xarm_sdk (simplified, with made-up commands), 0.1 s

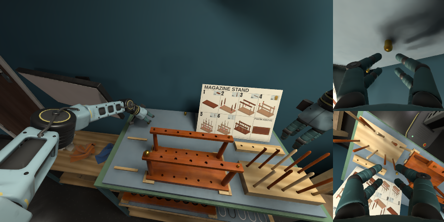R 431 -372 1086, 0 1 -100, -50 87 0, 27, tips 19 -21 131, 19 22 131, -19 21 131, -19 -21 131. L 700 199 857, 50 -36 -79, 59 80 0, 28, tips 18 22 131, 19 -22 131, -19 -22 131, -19 22 131. Base. Head 7 41. Camera 138 10 1417, 75 10 -66, 13 -99 0
right.set_servo_cartesian([431.0, -371.6, 1085.9, 179.8, 0.3, -150.3])
right.set_gripper_position(205)
right.move_thumb(18.6, -21.1, 130.7)
right.move_index(18.6, 22.1, 131.0)
right.move_middle(-18.6, 21.0, 131.1)
right.move_ring(-18.6, -21.4, 131.4)
left.set_servo_cartesian([700.4, 199.0, 857.5, 179.7, 37.8, 143.3])
left.set_gripper_position(214)
left.move_thumb(18.1, 22.5, 130.9)
left.move_index(18.6, -21.9, 131.0)
left.move_middle(-18.6, -22.4, 130.8)
left.move_ring(-18.6, 22.1, 131.0)
base.move(0.0, 0.0, 0.0)
head.move(7.5, 41.0)

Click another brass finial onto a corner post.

right.set_servo_cartesian([431.2, -371.5, 1085.8, 179.8, 0.3, -150.3])
right.set_gripper_position(204)
right.move_thumb(18.6, -21.9, 130.7)
right.move_index(18.6, 21.7, 130.9)
right.move_middle(-18.6, 21.3, 131.2)
right.move_ring(-18.6, -21.3, 131.4)
left.set_servo_cartesian([697.7, 200.1, 840.8, 179.7, 37.8, 143.4])
left.set_gripper_position(201)
left.move_thumb(18.1, 19.5, 130.9)
left.move_index(18.6, -18.9, 131.0)
left.move_middle(-18.6, -19.9, 130.8)
left.move_ring(-18.6, 19.2, 130.9)
base.move(0.1, 0.0, 0.0)
